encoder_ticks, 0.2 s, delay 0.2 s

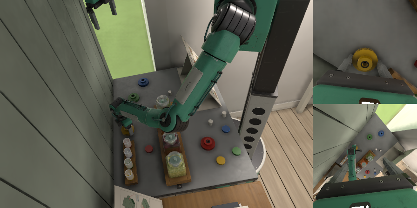R joints 120 -13 -110 57 129 -86 75, 594 187 613, 0 0 -100, -20 -98 0, 110. L joints 27 33 -45 68 44 -73 76, 575 345 16, 0 0 -100, -82 57 0, 73. Torso joints 890. Base. Camera 63 951 1062, 29 -59 -75, -95 -30 -13
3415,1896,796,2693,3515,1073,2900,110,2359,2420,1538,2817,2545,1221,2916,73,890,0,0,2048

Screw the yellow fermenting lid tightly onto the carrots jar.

3415,1896,795,2695,3514,1075,2902,110,2356,2465,1548,2925,2562,1156,3002,60,891,0,0,2048
